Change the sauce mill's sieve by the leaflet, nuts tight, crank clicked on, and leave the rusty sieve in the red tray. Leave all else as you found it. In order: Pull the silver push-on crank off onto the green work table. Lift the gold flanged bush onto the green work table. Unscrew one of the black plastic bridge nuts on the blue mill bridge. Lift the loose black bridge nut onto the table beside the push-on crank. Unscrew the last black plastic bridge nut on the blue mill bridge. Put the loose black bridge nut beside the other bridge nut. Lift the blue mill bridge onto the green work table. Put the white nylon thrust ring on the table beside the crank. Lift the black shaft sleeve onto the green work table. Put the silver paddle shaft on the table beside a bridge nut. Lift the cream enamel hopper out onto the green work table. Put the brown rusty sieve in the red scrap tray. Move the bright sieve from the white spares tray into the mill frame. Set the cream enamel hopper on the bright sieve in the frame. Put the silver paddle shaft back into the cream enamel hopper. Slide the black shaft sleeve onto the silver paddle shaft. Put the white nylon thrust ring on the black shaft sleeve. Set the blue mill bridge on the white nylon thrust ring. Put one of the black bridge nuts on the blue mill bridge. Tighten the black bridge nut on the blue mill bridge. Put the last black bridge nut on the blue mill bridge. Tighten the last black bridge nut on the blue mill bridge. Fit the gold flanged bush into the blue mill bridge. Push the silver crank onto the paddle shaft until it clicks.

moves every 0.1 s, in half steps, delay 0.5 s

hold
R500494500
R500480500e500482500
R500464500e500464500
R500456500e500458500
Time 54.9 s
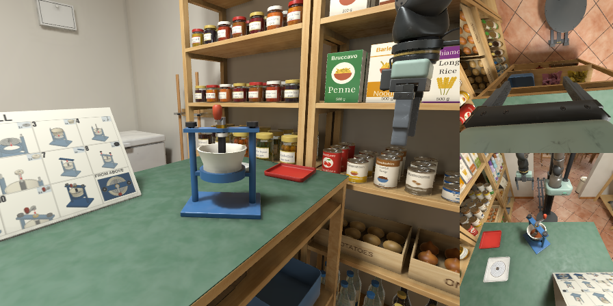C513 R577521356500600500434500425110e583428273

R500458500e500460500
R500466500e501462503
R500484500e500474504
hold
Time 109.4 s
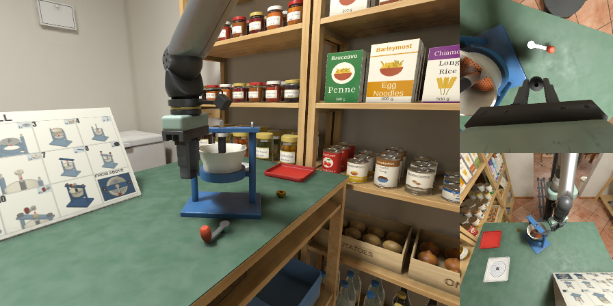C513 R475544373500600499456500410029e524434318

R500526500
R500508500
R500502500500500500500
hold
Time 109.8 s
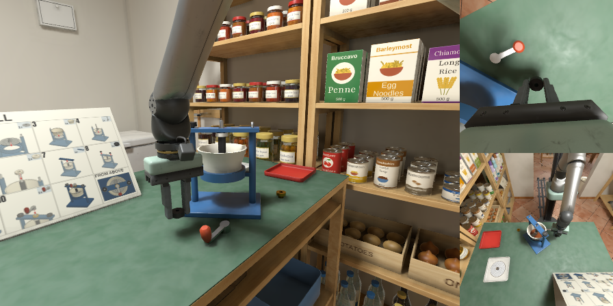C513 R469565369500600500414500449029e511443320

hold
R500500500500500500513
hold
hold
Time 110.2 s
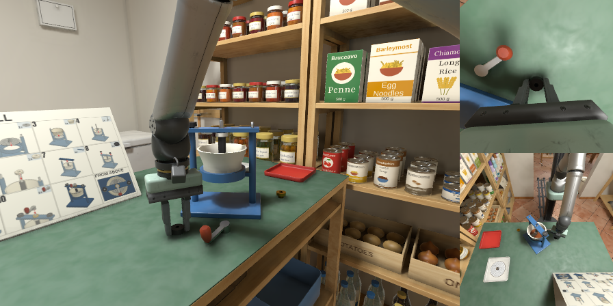C513 R468572369500600500409500459029e508447322

hold
hold
hold
R500486500
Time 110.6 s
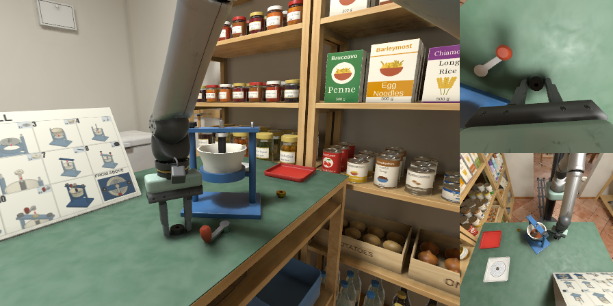C513 R468572369500600500409500459042e508447322

R500470500500504500500
R500444500500526500500
R501420503500550500500
R501410505500568500500
R501410510500580500500
R501414514500584500500
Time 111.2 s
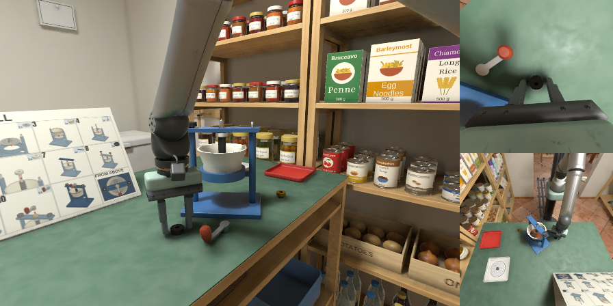C513 R468570369500600500409500459042e508446321

R502420517498584499500
R503426523498584499500
R504428525500584500500
R505430528500584500500
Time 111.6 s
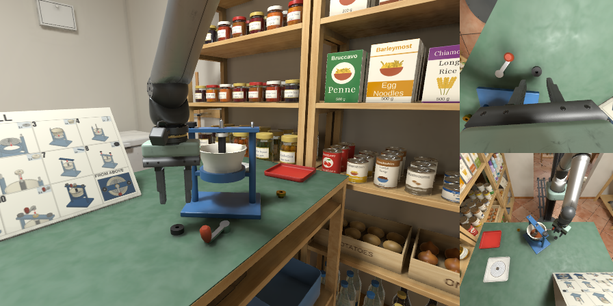C513 R469550370500600500400500509042e510437311

R504434534500584500500
R504436541501584498500
R508438546499584497500
R510444556500584500500
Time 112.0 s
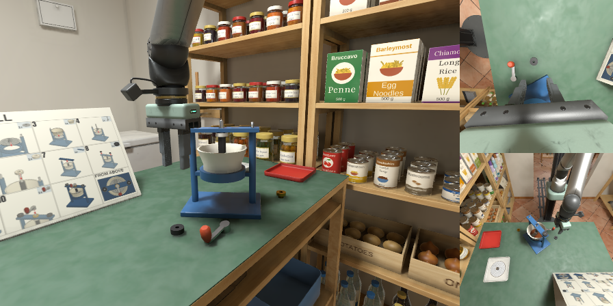C513 R469535374500600500421500561042e511434306

R513452567500582500500
R513468574500578500500
R511484578500570500500
R509502558500548500500
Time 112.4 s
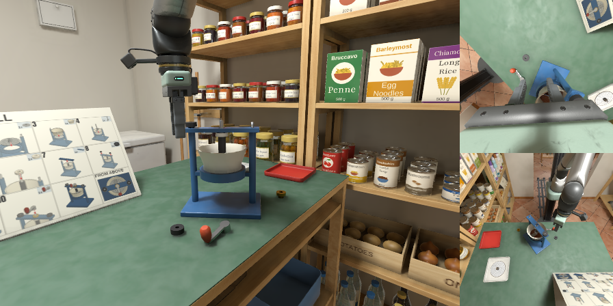C513 R470518383500600500483500598042e508434305

R506514533500528500500
R502510513502512501500
R500504504
R500500500500500500500
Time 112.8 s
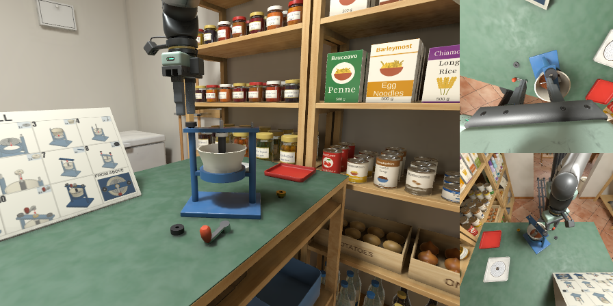C513 R473510397500600500536500593042e506440312

hold
hold
hold
hold
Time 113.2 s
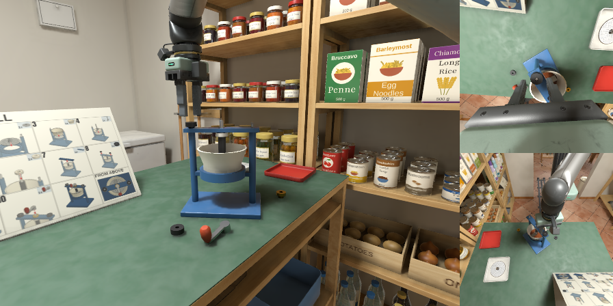C513 R474512404500600500553500585042e505447319

hold
R500506500
R499514502
R499526502
R500532500
R500524500
R500514500
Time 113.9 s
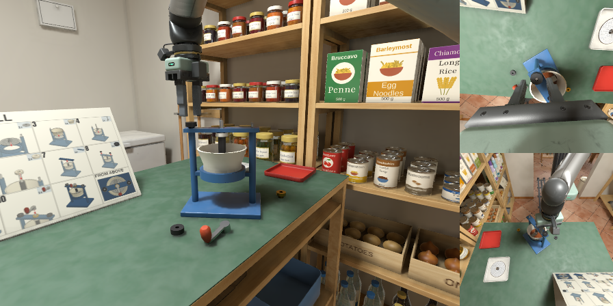C513 R474512404500600500553500585042e505447319

hold
hold
R500500500500500500460
R500500500500500500460
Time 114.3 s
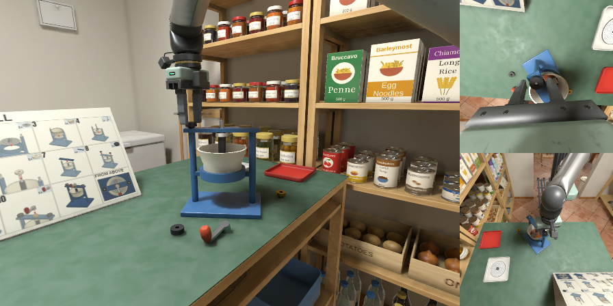C513 R474518404500600500553500585042e504449320

R500500500500500500472
hold
hold
hold
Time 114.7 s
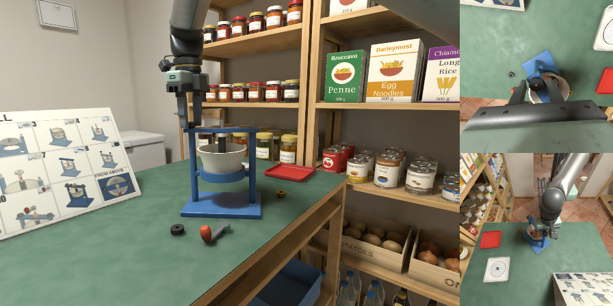C513 R474519404500600500553500585027e504449320

R500500500500456500500
R500500500502410501500
R500500500502394501500
R500500500500394500500
R500500500500394500500
R500500500500394500500
R500500500500394500500
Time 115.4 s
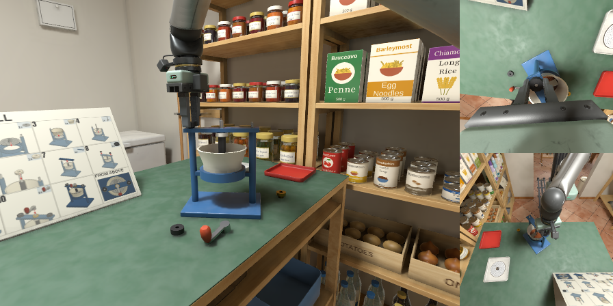C513 R474519404500600500531500595027e505448320

R500500500500394500500
R500500500500394500500
R500500500500396500500
R500500500500396500500
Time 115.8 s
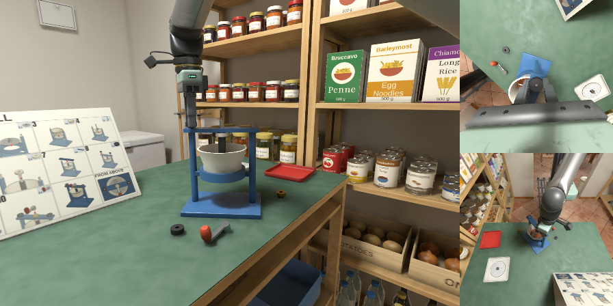C513 R474519404500600500451500587027e510446322

R500500500499394502500
R500500500499394502500
R500500500500394500500
R500500500500394500500
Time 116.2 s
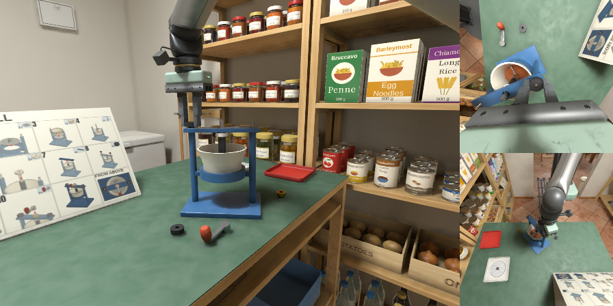C513 R474519404500600500403500524027e514445324

R500500500499396502500
R500500500499396502500
R500500500500394500500
R500500500500394500500
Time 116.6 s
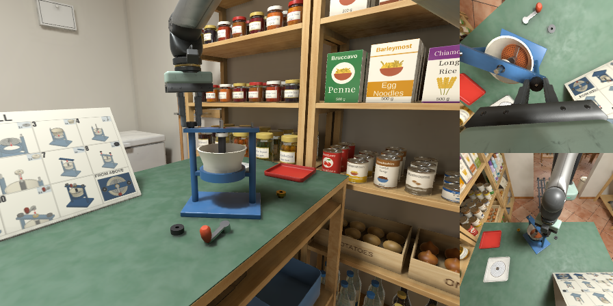C513 R474519404500600500416500446027e518445327

R500500500499394502500
R500500500500394500500
R500500500500394500500
R500500500500394500500
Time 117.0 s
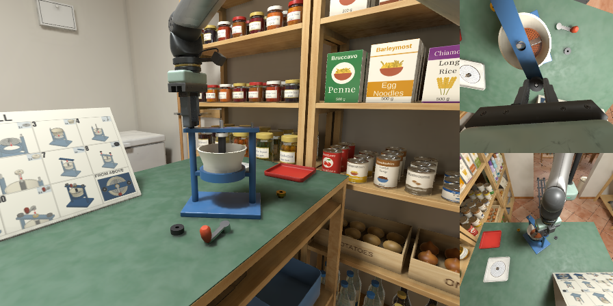C513 R474519404500600500482500402027e522444329

R500500500500394500500
R500500500500394500500
R500500500498402499500
R500500500498440499500
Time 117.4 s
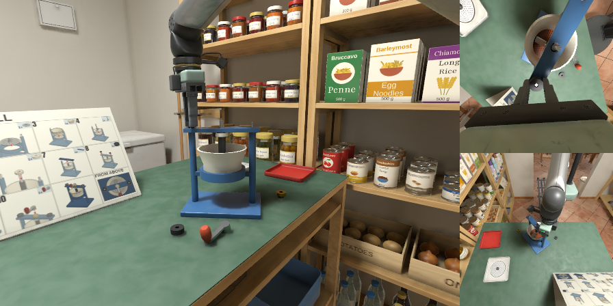C513 R474519404500600500560500420027e526445332

hold
R500500500500498500500
hold
hold
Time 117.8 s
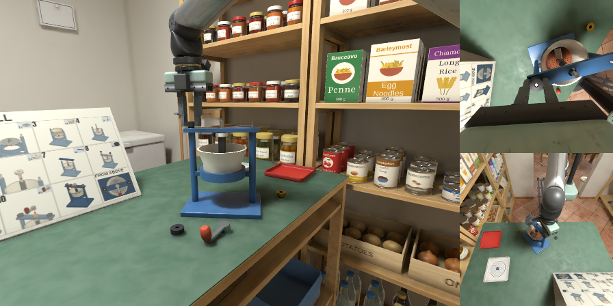C513 R474519404500600500599500488027e530446334

R500500500500500500515
hold
hold
hold
R500500500500508500500
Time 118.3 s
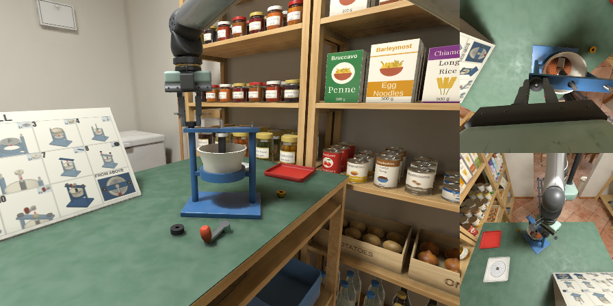C513 R474519404500600500600500505027e530446335

R500500500500546500500
R500500500500586500500
R500500500500602500500
R500498500500604500500
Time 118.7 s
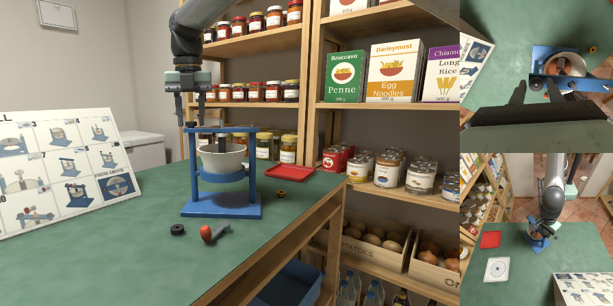C513 R474519404500600500600500505042e530446335

R500498500500606500500
R500500500500606500500
R500500500500604500500
R500500500500606500500
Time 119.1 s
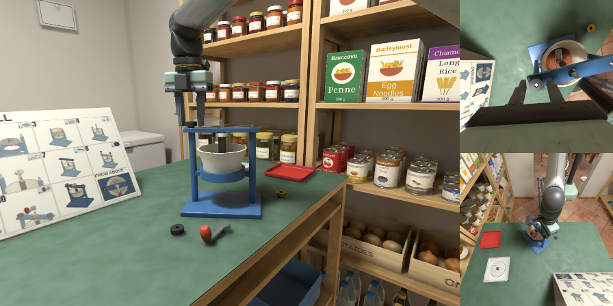C513 R474519404500600500588500452042e528446333

R500500500500606500500
R500500500500606500500
R500500500500606500500
R500500500500606500500
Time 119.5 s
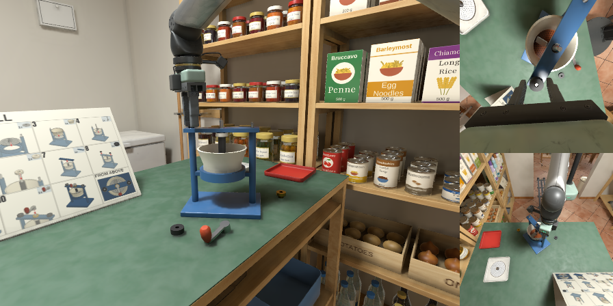C513 R474518404500600500526500403042e524445330

R500500500500604500500
R500500500500604500500
R500500500500606500500
R500502500500606500500
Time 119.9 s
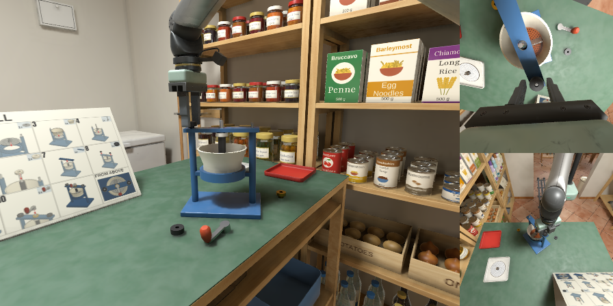C513 R474518404500600500446500416042e520444327

R500502500500606500500
R500500500500606500500
R500500500500604500500
R500500500500604500500
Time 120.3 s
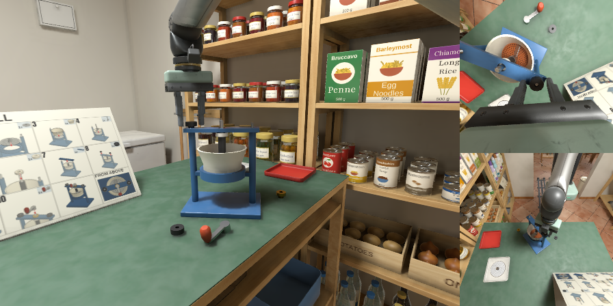C513 R474518404500600500402500481042e515445325

R500500500500606500500
R498500499500606500500
R500500500500606500500
R500500500500606500500
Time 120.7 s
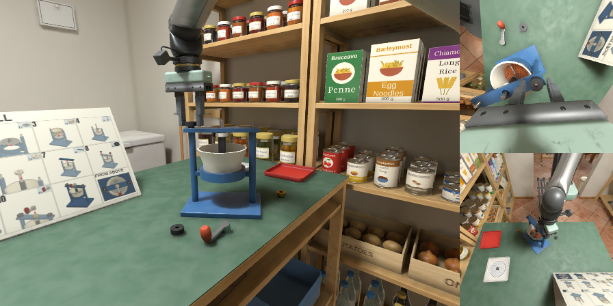C513 R474519404500600500419500559042e511446323

R500500500502606501500
R500500500502598501500
R501500498500560500500
R500500500
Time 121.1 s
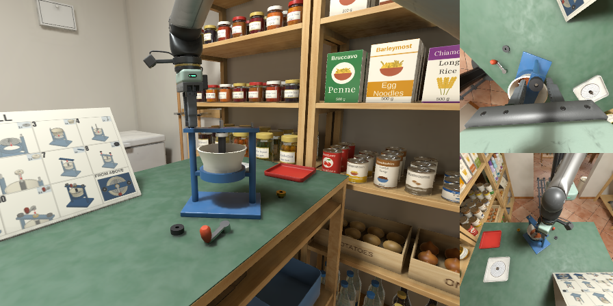C513 R474518404500600500488500599042e507447321

R500500500500502500500
hold
hold
R500500500500500500460
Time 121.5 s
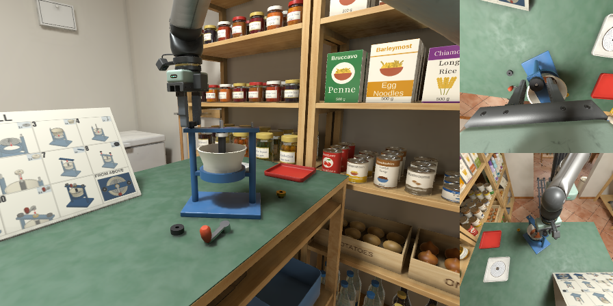C513 R474518404500600500552500585042e504448319

R500500500500500500460
R500500500500500500472
hold
R500500500500492500500
R500500500500454500500
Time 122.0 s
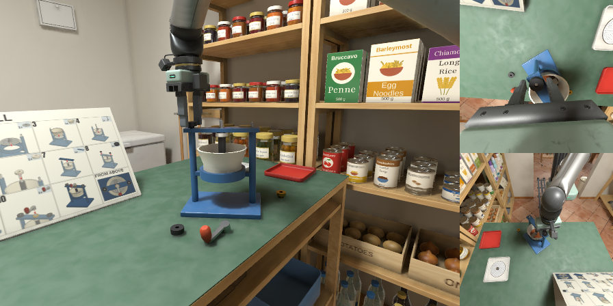C513 R474518404500600500553500585028e504448319

R500500500500414500500
R500500500500398500500
R500500500500394500500
R500500500500394500500
R500500500500394500500
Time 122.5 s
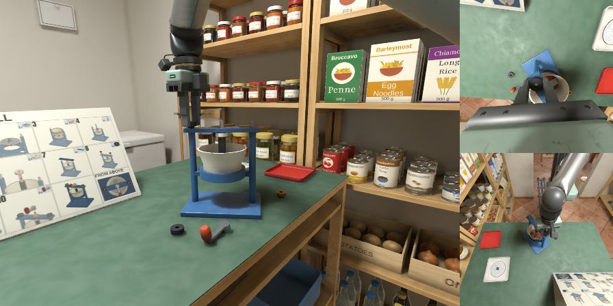C513 R474518404500600500551500586028e504448319

R500500500500394500500
R500500500500396500500
R500500500500396500500
R500500500500394500500
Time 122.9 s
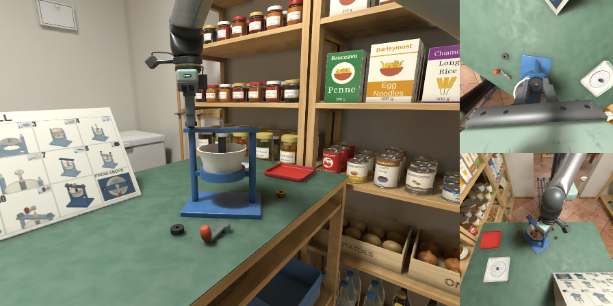C513 R474518404500600500470500595028e509446322

R500500500500394500500
R500500500500394500500
R500500500500394500500
R500500500500394500500
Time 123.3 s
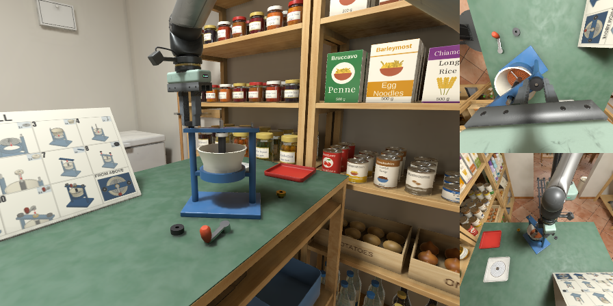C513 R474518404500600500410500544028e513445324

R500500500500394500500
R500500500500394500500
R500500500500394500500
R500500500500396500500
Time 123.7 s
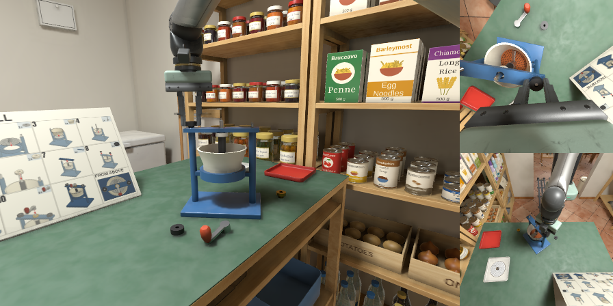C513 R474518404500600500407500464028e517444326

R500500500500396500500
R500500500500394500500
R500500500500394500500
R500500500500394500500
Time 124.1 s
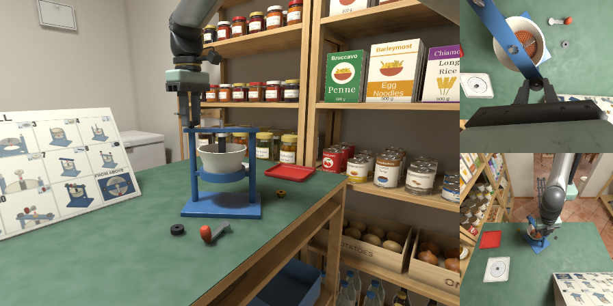C513 R474518404500600500463500407028e521444329

R500500500500394500500
R500500500500394500500
R500500500500394500500
R500500500500402500500
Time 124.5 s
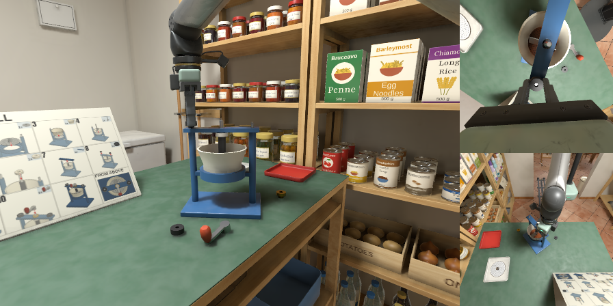C513 R474518404500600500542500409028e525445331

R500500500500440500500
R500500500500480500500
hold
hold
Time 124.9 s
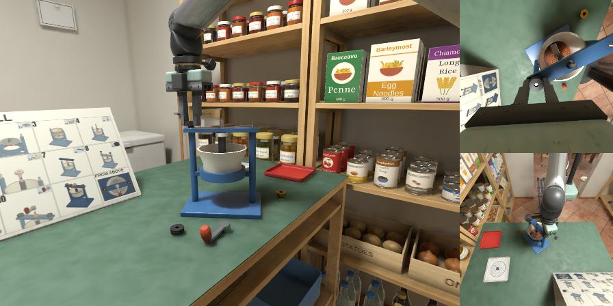C513 R474518404500600500595500469028e529446334

R500500500500500500514
hold
hold
hold
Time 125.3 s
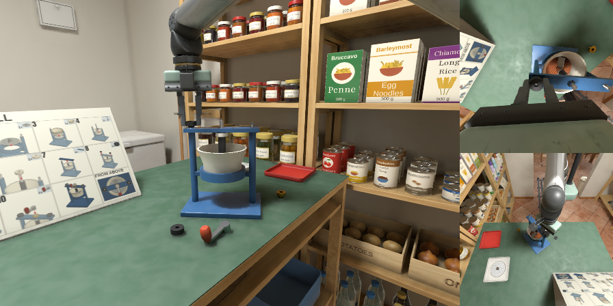C513 R474518404500600500600500505028e530446335

R500500500500508500500
R500500500500546500500
R500500500500586500500
R500500500500602500500
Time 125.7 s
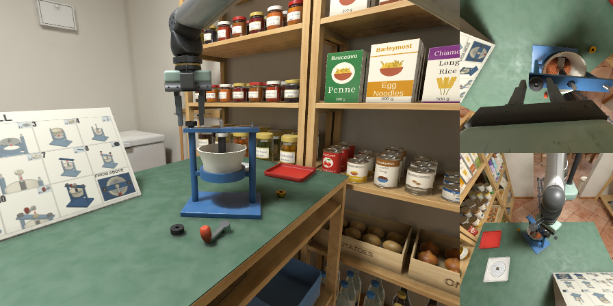C513 R474518404500600500600500506042e530446335

R500500500500606500500
R500498500500606500500
R500498500500606500500
R500500500500606500500
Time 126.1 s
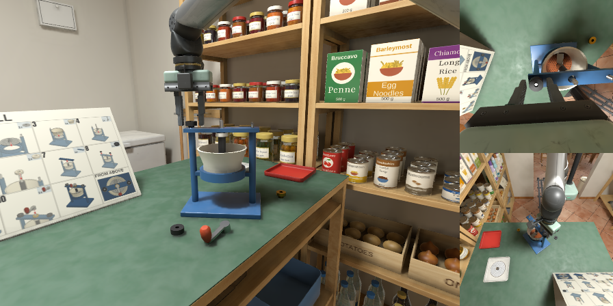C513 R474518404500600500596500471042e529446333

R500502500500606500500
R500500500500604500500
R500500500500604500500
R500500500500606500500
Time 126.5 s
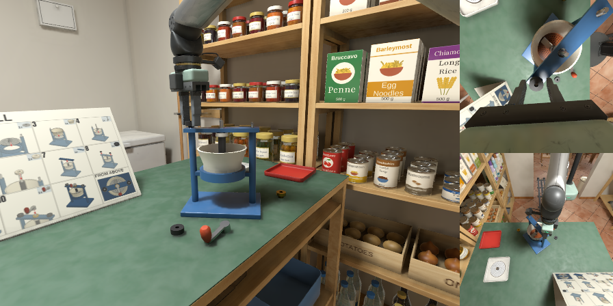C513 R474518404500600500553500415042e526445331

R500500500498606499500
R500500500500606500500
R500500500500606500500
R500500500500606500500
